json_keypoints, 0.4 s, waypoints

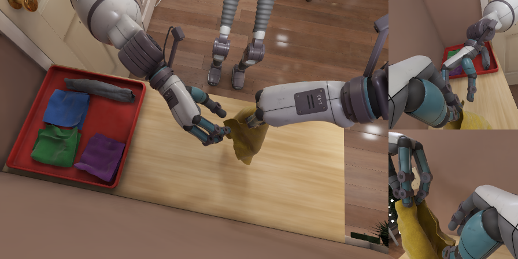R 792 -118 249, 1 83 -56, 96 15 24, 33, tips 21 32 153, 30 84 155, 6 84 155. L 789 -42 343, -21 -6 -98, -29 96 1, 0, tips 18 -49 153, 31 -58 153, 3 -62 155. Base. Camera 980 -177 765, -29 -1 -96, -14 99 3
{"right": {"points": [789.9, -217.6, 317.1, 766.4, -122.4, 243.1, 816.7, -114.5, 255.9], "thumb": [21.4, 31.5, 153.3], "index": [29.6, 84.4, 154.9], "middle": [5.8, 84.4, 154.8]}, "left": {"points": [813.3, -35.8, 460.3, 785.7, -32.8, 343.1, 791.4, -52.0, 343.0], "thumb": [18.0, -49.3, 153.5], "index": [30.6, -57.9, 153.4], "middle": [3.0, -62.0, 155.1]}, "base": [0.0, 0.0, 0.000]}

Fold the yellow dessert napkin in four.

{"right": {"points": [788.4, -200.6, 305.2, 766.9, -105.8, 230.1, 816.9, -97.8, 244.4], "thumb": [21.6, 31.6, 153.3], "index": [29.6, 85.1, 154.9], "middle": [5.8, 84.5, 154.7]}, "left": {"points": [813.2, -35.8, 460.1, 785.6, -33.0, 343.0, 791.3, -52.1, 342.9], "thumb": [25.6, -86.1, 136.6], "index": [27.6, -36.9, 143.2], "middle": [7.0, -49.1, 148.4]}}
